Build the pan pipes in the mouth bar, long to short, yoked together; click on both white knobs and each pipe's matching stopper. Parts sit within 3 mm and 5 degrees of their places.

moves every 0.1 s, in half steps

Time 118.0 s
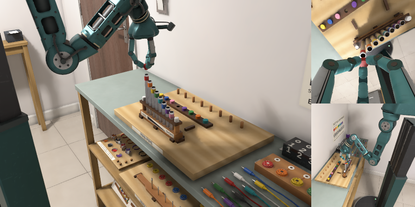C526 R487583500501600500455500411011t500487651i513508651m488507651e428564467

R500500500
hold
hold
R500510500
R499520502
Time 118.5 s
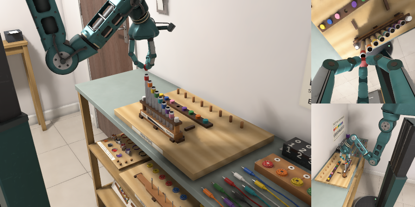C526 R487584500500600500455500411011t500487651i513508651m488507651e427564467

R497524501
R500520500
R500518500
R500514500
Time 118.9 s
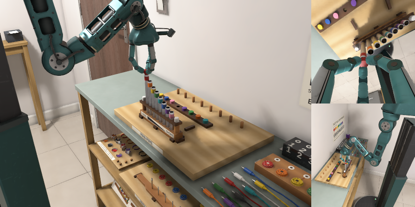C526 R487589500500600500455500411011t500487651i513508651m488507651e425564466

R500508500
hold
R500500500
hold
R500502500
R500508500m539479462
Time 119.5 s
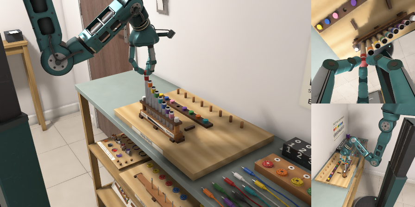C526 R487589500500600500455500411011t500487651i513508651m488507651e424564466

R498514499m539479462
R498520499m539479463
R498526499m539479463
R498526499
